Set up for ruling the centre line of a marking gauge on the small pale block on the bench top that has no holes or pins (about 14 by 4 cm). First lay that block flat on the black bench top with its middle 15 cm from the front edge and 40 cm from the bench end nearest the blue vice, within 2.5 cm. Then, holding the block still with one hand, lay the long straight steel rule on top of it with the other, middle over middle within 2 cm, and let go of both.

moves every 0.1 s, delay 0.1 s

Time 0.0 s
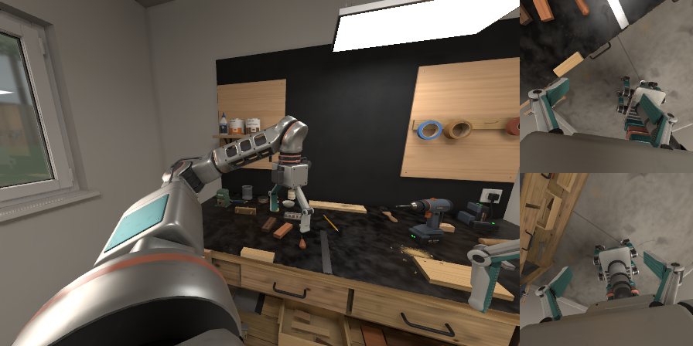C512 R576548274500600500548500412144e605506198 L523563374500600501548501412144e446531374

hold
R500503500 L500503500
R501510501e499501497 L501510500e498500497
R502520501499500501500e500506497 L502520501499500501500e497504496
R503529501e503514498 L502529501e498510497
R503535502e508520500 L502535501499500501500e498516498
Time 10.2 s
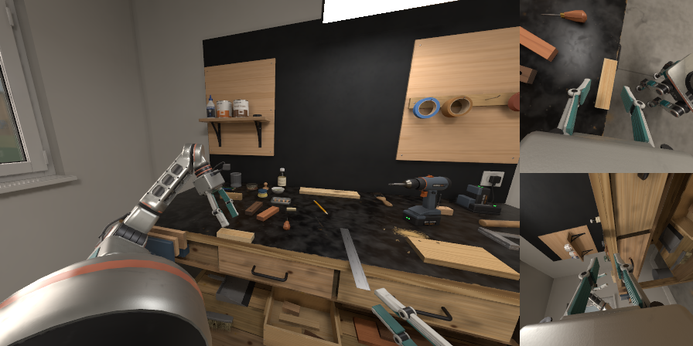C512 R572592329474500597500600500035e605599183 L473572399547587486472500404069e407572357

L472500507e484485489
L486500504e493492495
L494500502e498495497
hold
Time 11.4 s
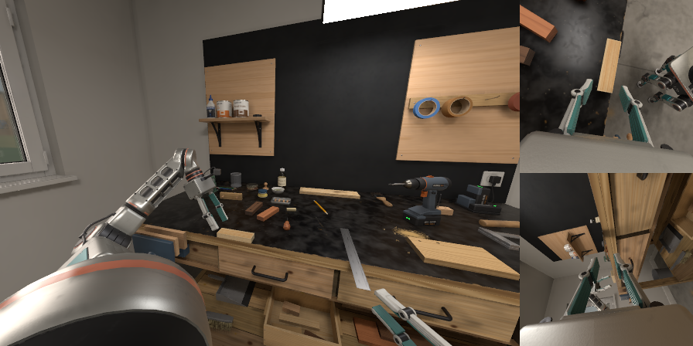C512 R572592329474500597500600500035e605599183 L463579401546588486472499404061e399570351

L507518498
L504511498
L502506499
L501502500500500500460
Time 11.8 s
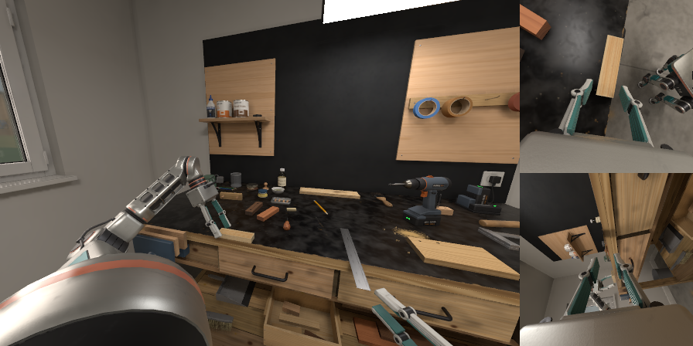C512 R572592329474500597500600500035e605599183 L466585400546588486471500404061e398573349

L500501500500500500460
L500501500500500500460
L500501500500500500460
L500501500500500500490
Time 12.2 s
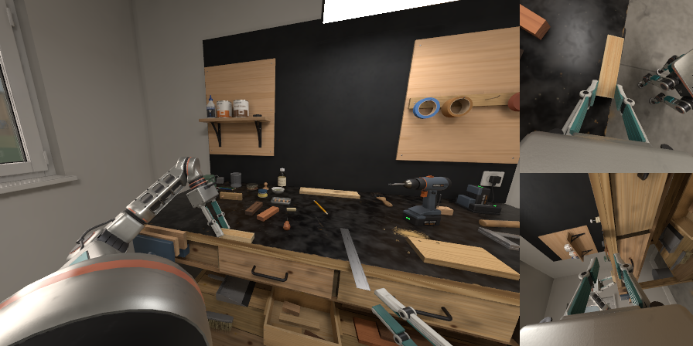C512 R572592329474500597500600500035e605599183 L466585400546588486471500404037e398573349

L500501500500500500490
L500500500500500500490
L500495500
L500489500
L500483500
L500482500
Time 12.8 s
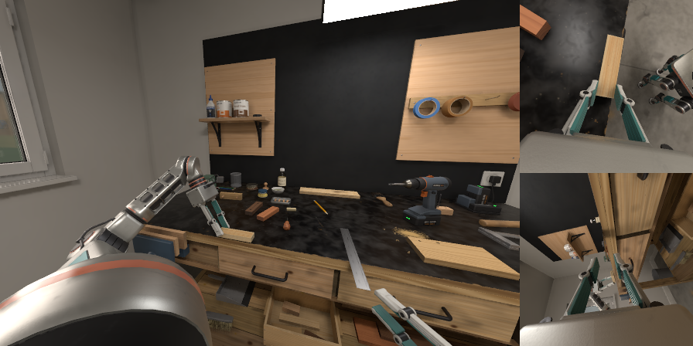C512 R572592329474500597500600500035e605599183 L466584400546588486472500404037e398572349

L500488500
L500494500
hold
hold
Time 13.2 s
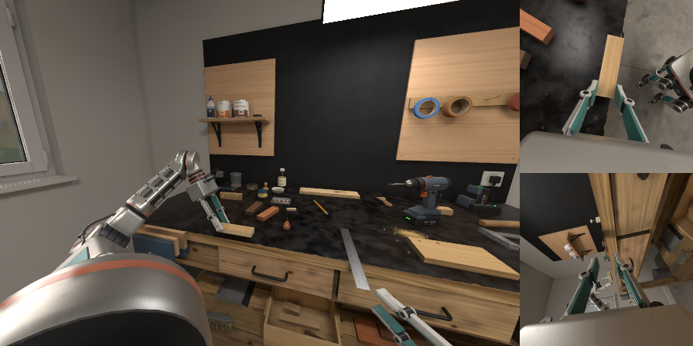C512 R572592329474500597500600500035e605599183 L466580400546588486472500404037e399570350

hold
R499500503500500500489 L497500504500498500500
R498500507 L492500509500496500500
R496500514 L484501518500491500500e496497496
R495500519500501500500 L477501526500487500500e493493494
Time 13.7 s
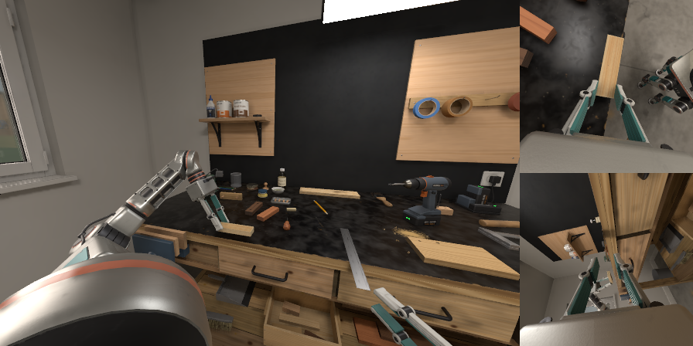C512 R572592330474500597500600500031e605599184 L465579401546588487473500404037e398570350

R494500522 L469501535500482500500e493491495
R495500522 L463501541500478500500e496493498
R496499519 L459502545501476500500
R496500514500500500476 L458502547501476500500
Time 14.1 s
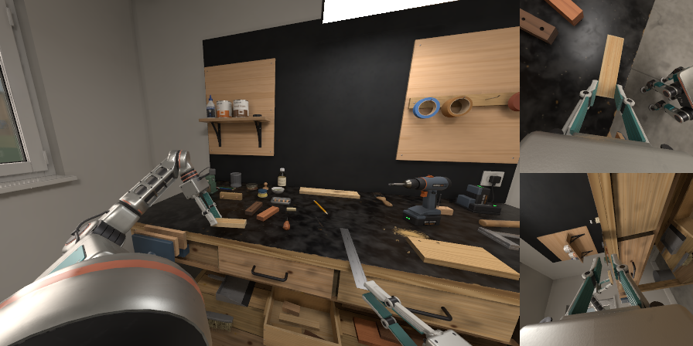C512 R570592336475500597500600500024e602600191 L457579410548588494489499401037e396567349

R498500508 L459503545501477501500
R499500504 L461504542500478501500
L468507535501481501500
L475509527501485501500
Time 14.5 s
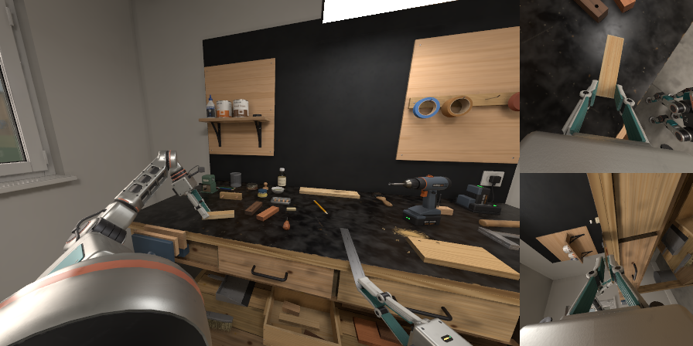C512 R569592340475500597500600500010e601598195 L442580426548588507517499401037e397565350

R500500500 L485511517501490500500
L492512510
L497510504
L499506502500500500515
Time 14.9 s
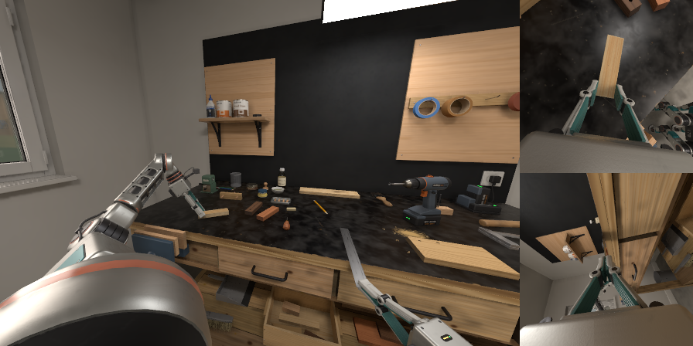C512 R569592341475500597500600500000e601598195 L434583435545588515533500406037e398566351

L500502500
L500500500500500501500
hold
hold
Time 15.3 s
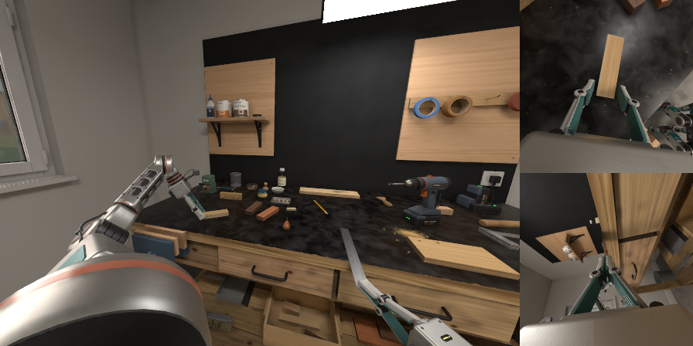C512 R569592341475500597500600500000e601599195 L433585436545588516534500406052e398567350

hold
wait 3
L500500500500500500460
L500501500500500500460
L500501500500500500460
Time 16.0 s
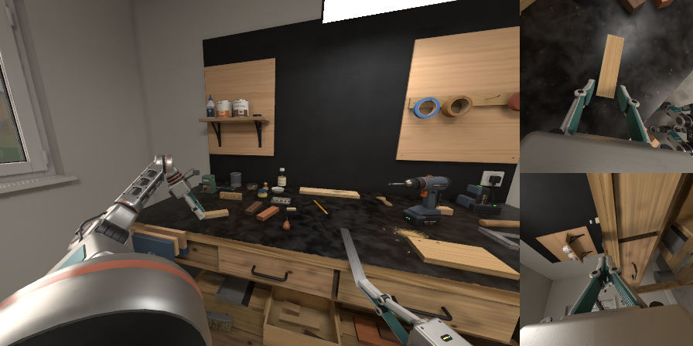C512 R569592341475500597500600500000e601599195 L433585436545588516534500406052e398567351

L500501500500500500463
hold
L500500500
L500496500
L500491500
L503482499
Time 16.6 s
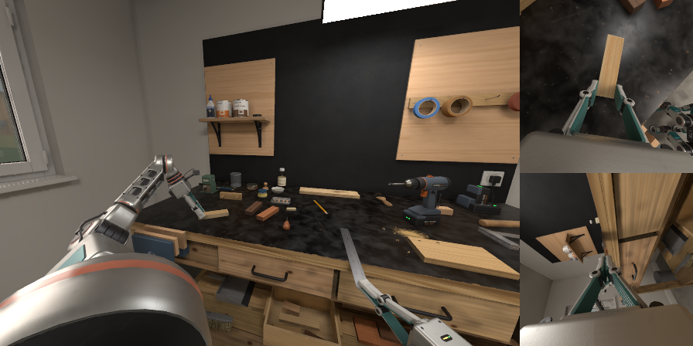C512 R569592341475500597500600500000e601599195 L433585435545588516534500406037e398567351

L506475497500501500500
L516473492500502500500
L527476487500504500500
L542484480500506500500
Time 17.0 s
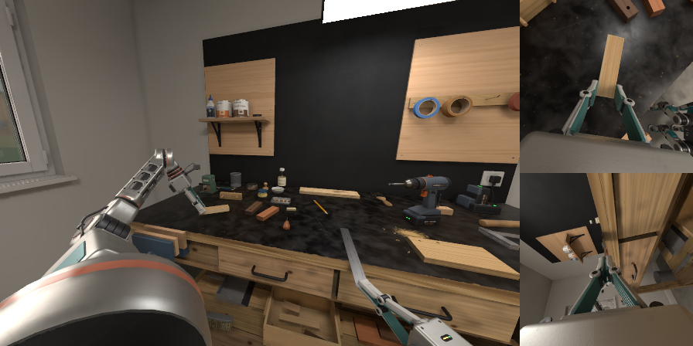C512 R569592341475500597500600500000e601599195 L435578435545588516533500406037e399563352

L552491475500508499500
L559496471499510499500
L562499470499510499500
L564500469499511499500
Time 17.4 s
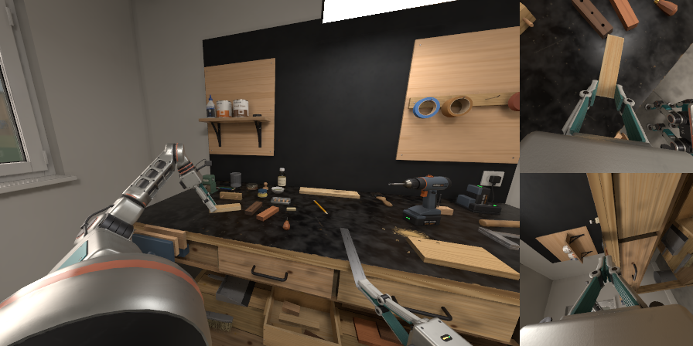C512 R569592341475500597500600500000e601599195 L452573427545588512525501403037e400564353

L565500469500510499500
L565500468500510499500
L565500469500510499500
L565500469499511499500
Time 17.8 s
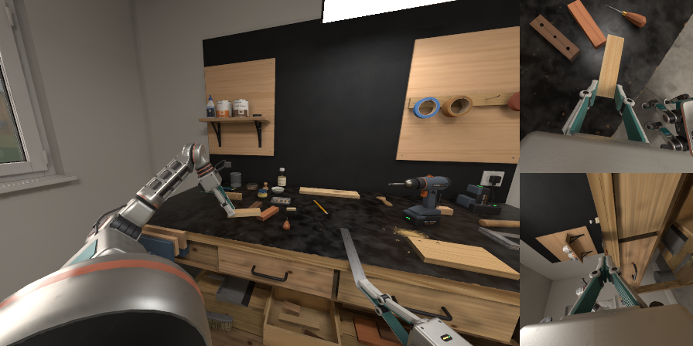C512 R569592341475500597500600500000e601598195 L474573416547588507513500401037e404566356

L565499469499511499500
L564499469499510499500
L564499469500510499500
L564500469500510499500
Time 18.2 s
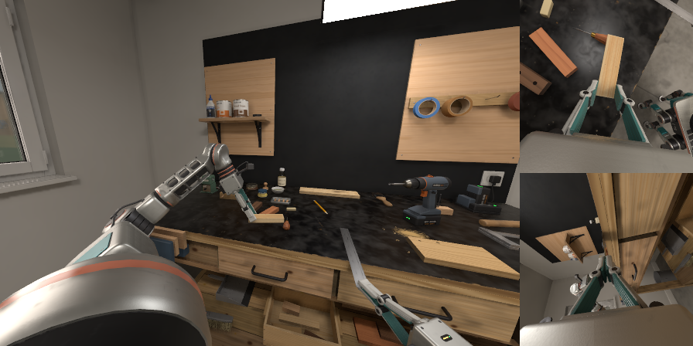C512 R569592341475500597500600500000e601598195 L494573407547588501502500400037e411562361

L563501470500510498500
L555505473500508498500
R500499500 L546511478499507498500
R500494500 L532518485
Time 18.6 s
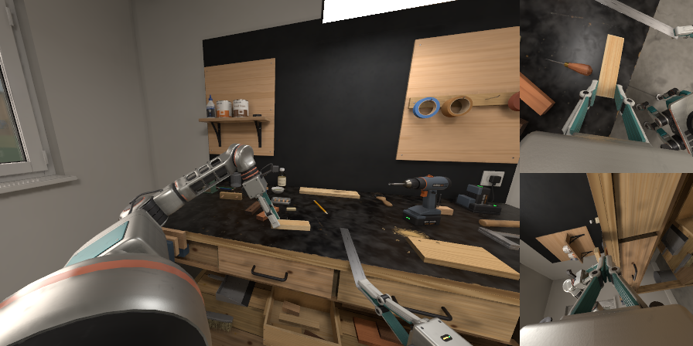C512 R569592341475500597500600500000e601598195 L518574395547588495489500401037e419555367

R500487499 L520524491500503499500
R500477498 L509525496
R500470497 L503522499
R501471497 L501515500
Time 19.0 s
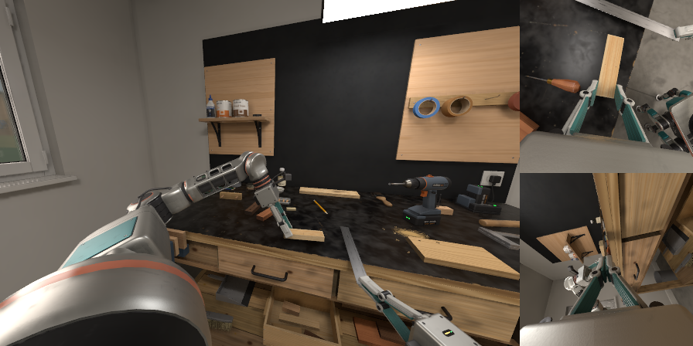C512 R569588340475500597500600499000e601598195 L527581391547588493485500401037e422553368

R501477498 L500509500
R501487498 L500505500
R500494499501500500500 L500502500
hold
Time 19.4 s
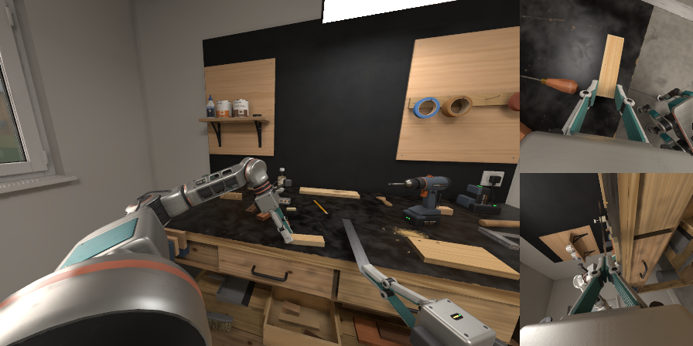C512 R569580340475501597500600499000e602595195 L527585391547588493485500401037e421555367

hold
R493500502
R485500505500498500500
R470500509500496500500
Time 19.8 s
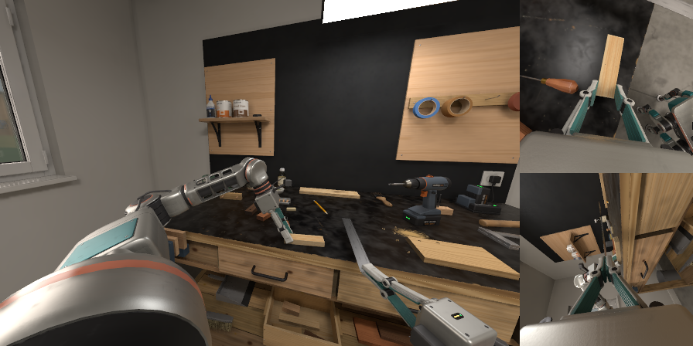C512 R569579340475500597500600500000e602596195 L527585391547588493485500401037e421555368

R457500513500494500500
R445501516501493500500
R439502518501492500500
R445504519500493500500
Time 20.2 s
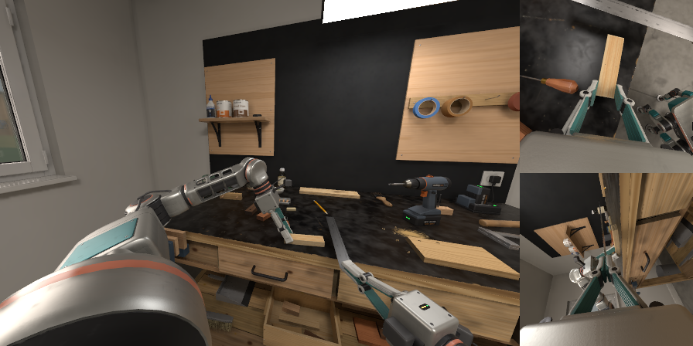C512 R558579343470500595500600500000e598597202 L527585391547588493485500401037e421555368

R455507518500494500500
R471512515
R484514512
R494514509500499500500
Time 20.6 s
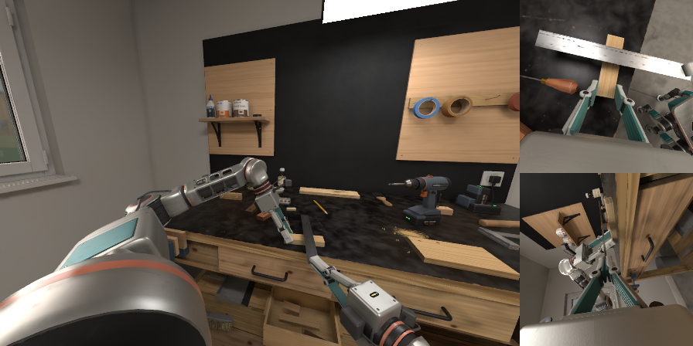C512 R539582350462500592499600500000e591597211 L527585391547588493485500401037e421555367

R499511506
R501507504
R500505502
R500502501
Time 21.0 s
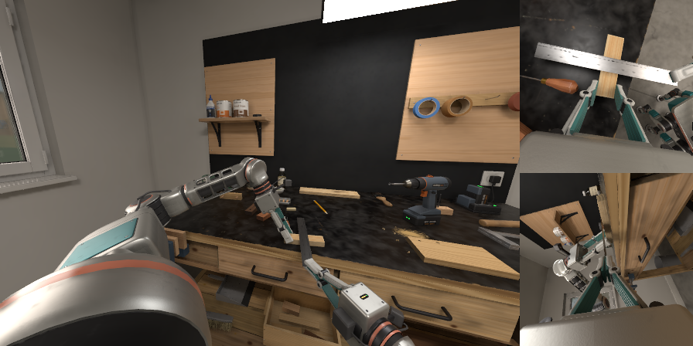C512 R537586352461500592499600500000e590596213 L527585391547588493485500401037e421555368

hold
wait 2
R500501500500500500514
hold
hold
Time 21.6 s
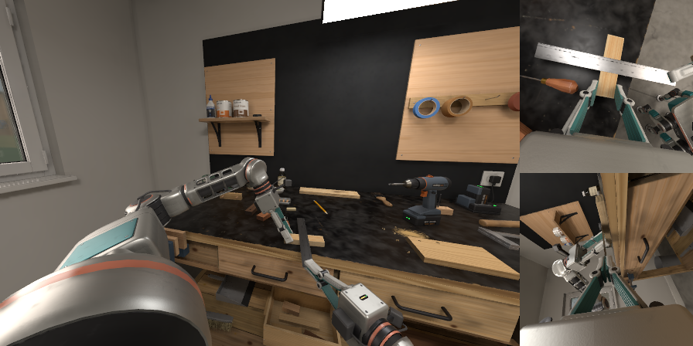C512 R537587352461500592499600500000e590596213 L527585391547588493485500401037e421555368

R500501500
hold
hold
R502500497
